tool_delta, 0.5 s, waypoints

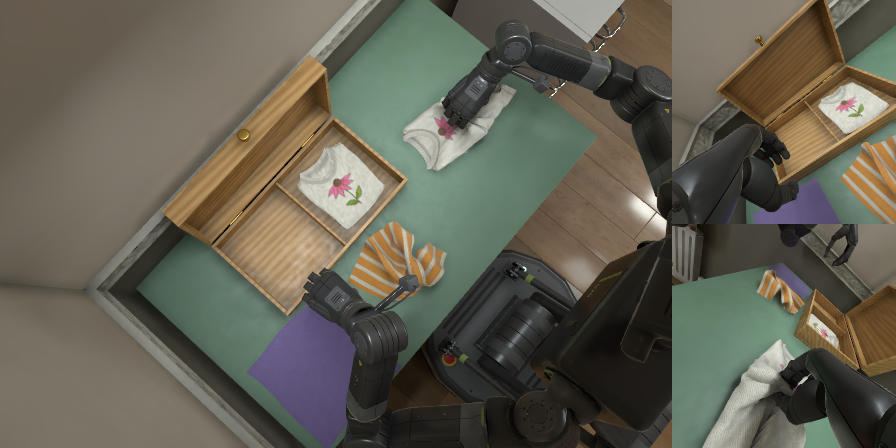R 302 1291 453, -2 100 -2, -66 -2 -75, 2, tips 17 42 122, 23 60 126, 4 58 125, -12 53 122, -27 54 109. L 3 1133 44, 0 100 1, 75 1 -66, 33, tips 15 -23 124, 21 -70 125, 4 -71 125, -13 -70 121, -28 -73 109. Base. Camera 2115, 0 99 15, 100 0 0

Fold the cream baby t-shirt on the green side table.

R500501462503500500498t503527485i497479492m500488495r500499500l500500500 L500500500500500500501t500500500i500500500m500499500r500500500l500500500 B500500500
